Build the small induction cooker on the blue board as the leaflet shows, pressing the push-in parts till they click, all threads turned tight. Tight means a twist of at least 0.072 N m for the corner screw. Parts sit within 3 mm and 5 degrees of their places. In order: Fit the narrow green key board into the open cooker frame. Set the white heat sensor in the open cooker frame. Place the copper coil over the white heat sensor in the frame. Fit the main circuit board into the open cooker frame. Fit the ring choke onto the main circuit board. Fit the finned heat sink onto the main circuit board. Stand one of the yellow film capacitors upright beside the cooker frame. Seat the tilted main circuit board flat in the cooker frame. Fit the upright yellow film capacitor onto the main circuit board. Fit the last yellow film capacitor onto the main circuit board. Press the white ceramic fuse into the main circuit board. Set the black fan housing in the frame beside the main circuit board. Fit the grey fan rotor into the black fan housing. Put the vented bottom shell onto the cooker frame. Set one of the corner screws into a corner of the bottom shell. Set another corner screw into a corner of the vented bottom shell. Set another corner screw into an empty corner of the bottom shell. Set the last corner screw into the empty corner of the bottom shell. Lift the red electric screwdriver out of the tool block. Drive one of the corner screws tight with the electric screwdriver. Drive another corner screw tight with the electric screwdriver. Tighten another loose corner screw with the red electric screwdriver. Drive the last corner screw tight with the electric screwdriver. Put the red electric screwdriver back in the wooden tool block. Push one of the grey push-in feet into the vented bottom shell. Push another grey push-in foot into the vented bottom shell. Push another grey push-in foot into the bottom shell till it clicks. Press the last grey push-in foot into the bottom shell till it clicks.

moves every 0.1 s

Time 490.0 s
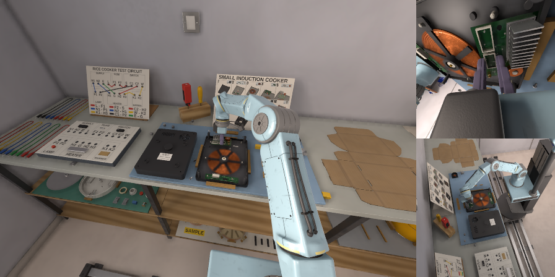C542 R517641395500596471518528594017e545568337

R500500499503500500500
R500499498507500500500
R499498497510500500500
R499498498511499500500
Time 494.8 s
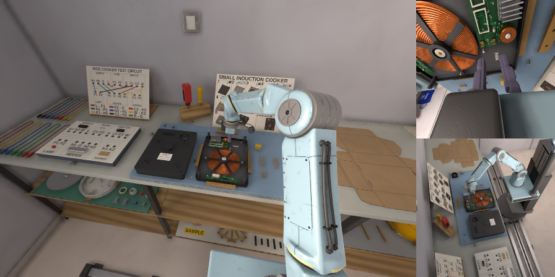C542 R528634393500600501516499599023e553551322

R561500497500499501500
R561500497
R560501497
R552506497499499500500
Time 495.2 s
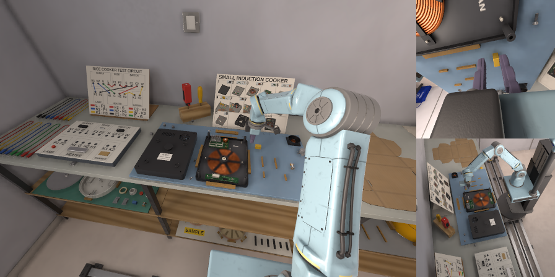C542 R555634391500600501516499599023e566548318

R535513498
R519515500
hold
R501501500
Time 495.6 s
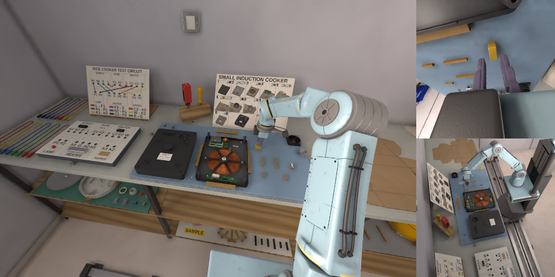C542 R562639391499600501515499599023e572550319

hold
R500500500
R500504501500501500500
R500511504500502500500
R500516505500503500500
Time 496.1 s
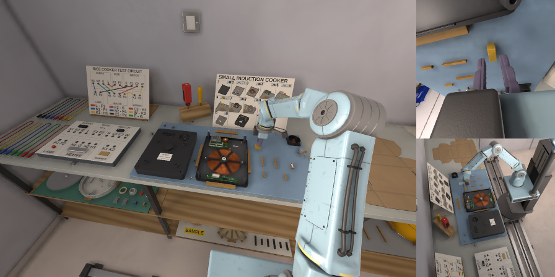C542 R562641392500600501516499599023e572551320

R499516503
R499511501500500500477
R500505501
R501502502
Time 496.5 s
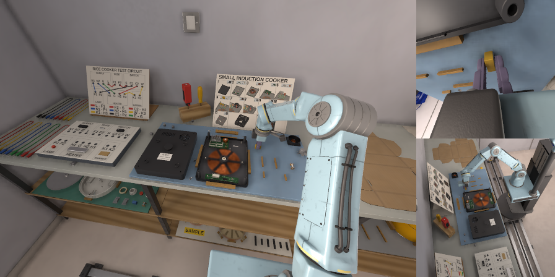C542 R562646393500600501518500598014e572554322

hold
hold
hold
R499484500
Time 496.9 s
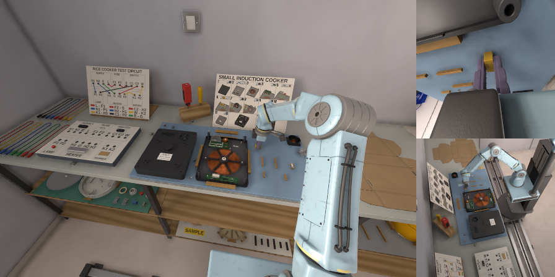C542 R562646393500600500518500598013e572554323

R494469500
R475469501
R454480502
R441489503
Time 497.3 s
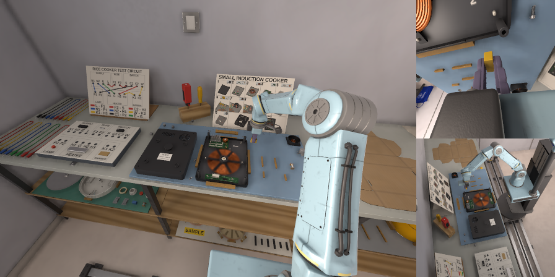C542 R552634393499600501518500598013e566550320

R438496503
R438500503
R437500503
R438501502
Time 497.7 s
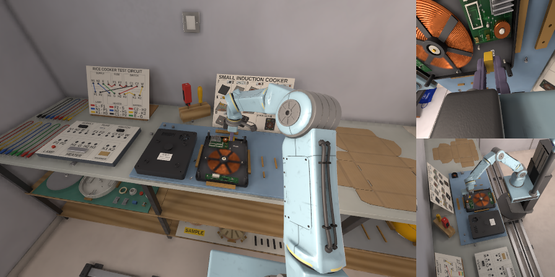C542 R524633395500600500518500598013e552552324

R441504503
R458512502
R477519501
R491514501
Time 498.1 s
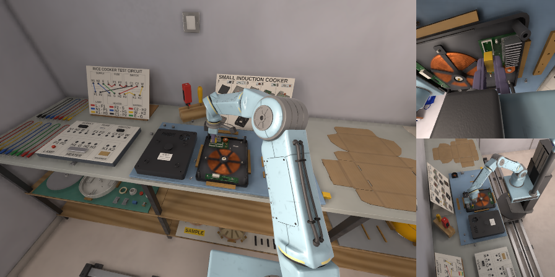C542 R505638396499600500518500598013e541557328

hold
R500500500501500500500
hold
hold
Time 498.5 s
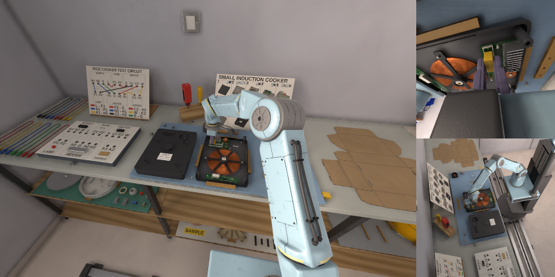C542 R505639396499600501518499598013e541558328

hold
R500502501
R499504501
R499505501
R500505500
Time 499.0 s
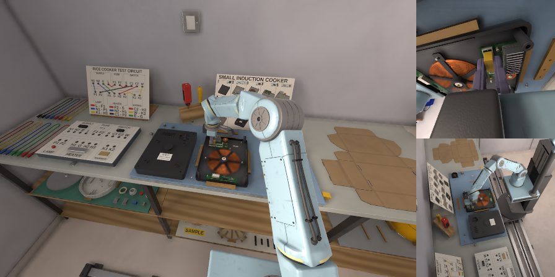C542 R504640396499600501518499598013e540558329

R500505500
R500505500
R500506500
R500508500
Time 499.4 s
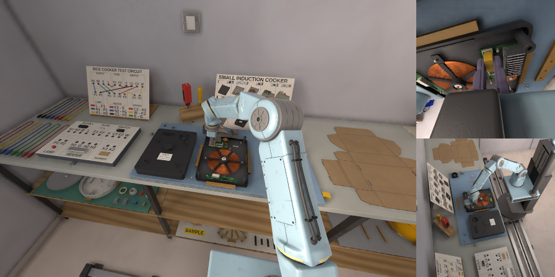C542 R504641396499600502518499598013e540559330

R500510500
R500512500
R500501501499500500500
hold
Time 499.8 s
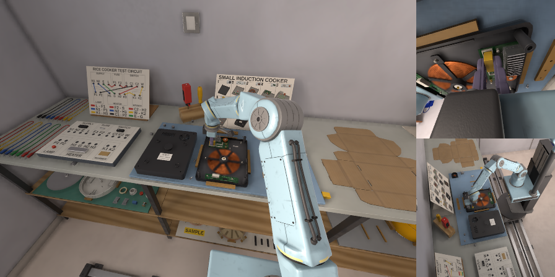C542 R504641396499600502518498598013e540559329

R500501500
hold
hold
hold
R500500499499500500500
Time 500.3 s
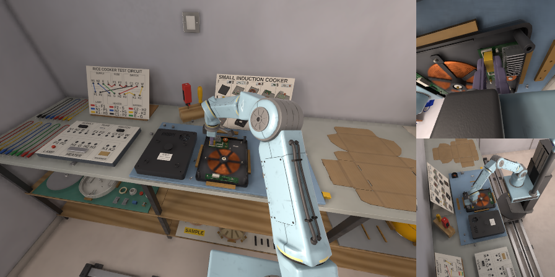C542 R504641396499600501518499598013e540559329

R500498499
R500496500
hold
R500499499499499500500
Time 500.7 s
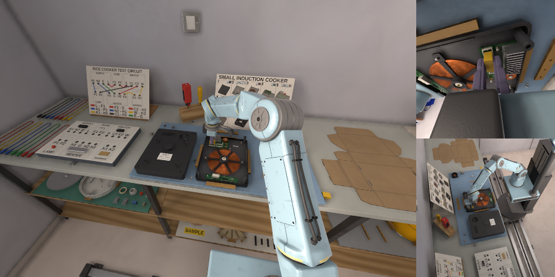C542 R504640396499600500518500598013e540558329

R500502499
R500504500
R500505500
R500505500
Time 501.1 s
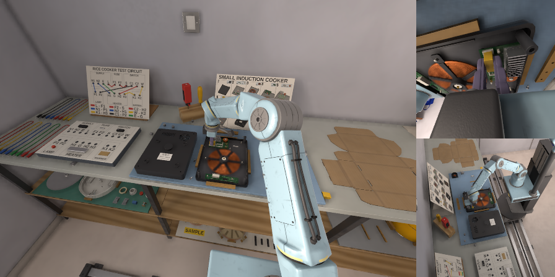C542 R504642396499600500517500599013e540559330

R500505500
R500506500
R500508500
R500510500
R500512500
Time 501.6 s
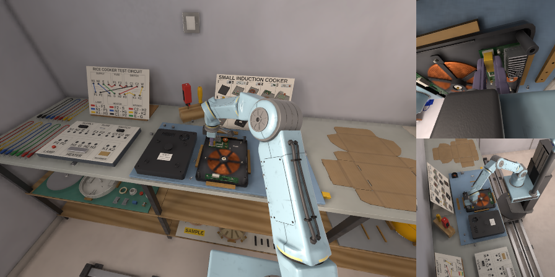C542 R504642396499600500517500599013e540559330

R500500501
hold
hold
hold
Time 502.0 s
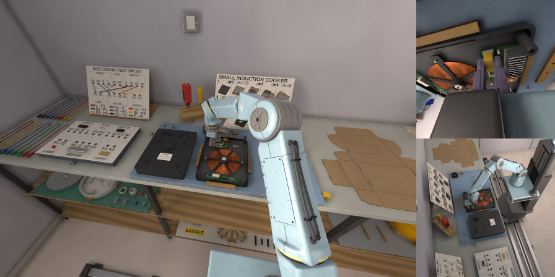C542 R504642396499600500517500598013e540559330

hold
hold
R501500500500499500510
R501500500500499500507
hold
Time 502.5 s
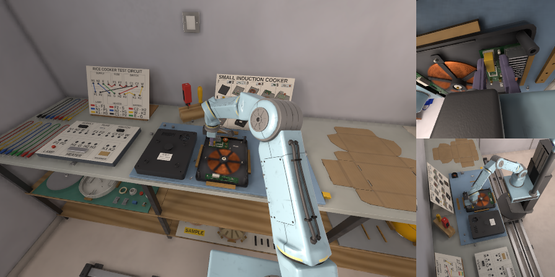C542 R504642396499600500516500599020e540559330

hold
hold
R500500499
R500498499
R500489499
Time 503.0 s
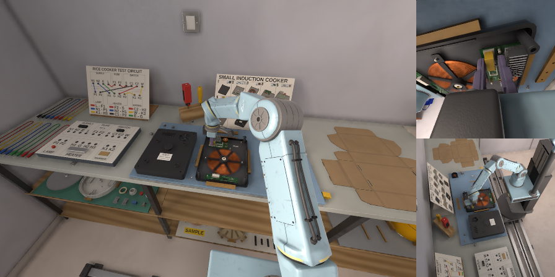C542 R504641395499600500516500599020e541559329

R503481497
R512478492
R524481485500501500511
R539489476
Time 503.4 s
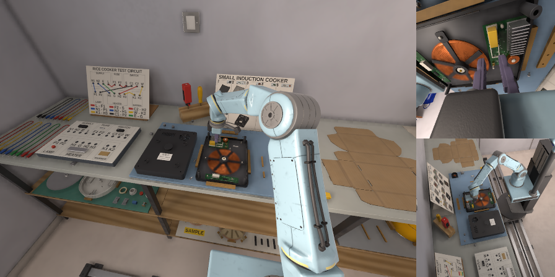C542 R512633390499600500517500599025e544552324

R550496469
R555500467500501500500
R553500467
R554500467
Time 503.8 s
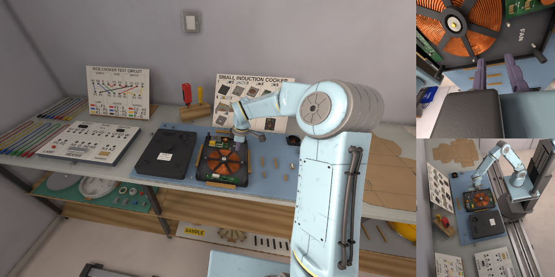C542 R536633376499600501518500598031e557541311

R554500467499501500500
R554501467
R554500467
R554500467500501500500
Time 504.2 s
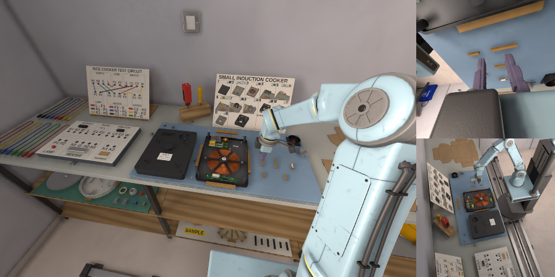C542 R560633361499600500519500598031e566534298

R553500468
R554500467
R554500468500501500500
R554500467
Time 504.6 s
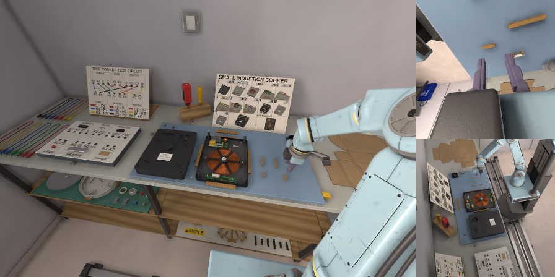C542 R584633347499600500521500598031e573530286

R554500467
R554500467500501500500
R553503468
R551509469
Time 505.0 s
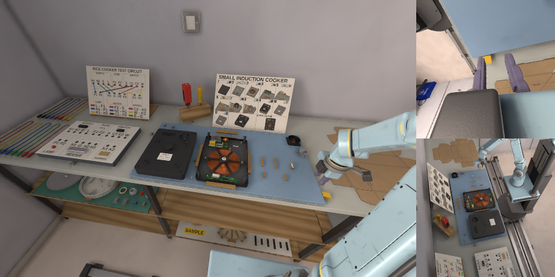C542 R608634332499600501521500598031e579529278

R542516474
R524525485500501499500
R509527495
R502517500
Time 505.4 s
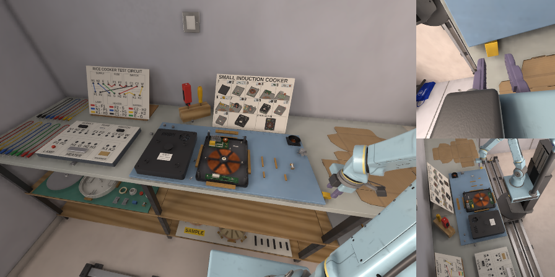C542 R617644326500600500522500597031e588532279

hold
hold
hold
R499507501499501500500
